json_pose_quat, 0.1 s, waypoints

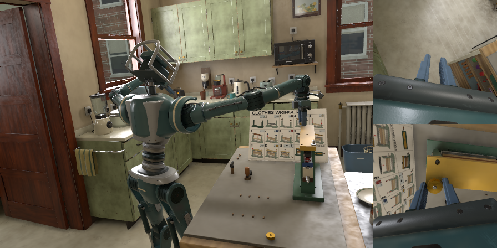R 472 -596 260, 0 0 -100, -75 -66 0, 33. L 531 392 386, 63 -16 -76, -25 -97 0, 20. Base. Camera -951 -1201 655, 69 69 -23, 69 -72 -10
{"right": {"position": [0.472, -0.596, 0.260], "rotation": [0.001, 0.912, -0.411, 0.000], "gripper": 0.033}, "left": {"position": [0.531, 0.392, 0.386], "rotation": [0.041, 0.931, -0.118, 0.342], "gripper": 0.020}, "base": [0.000, 0.000, 0.000]}

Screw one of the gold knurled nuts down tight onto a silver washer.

{"right": {"position": [0.472, -0.596, 0.261], "rotation": [0.001, 0.909, -0.416, 0.000], "gripper": 0.046}}
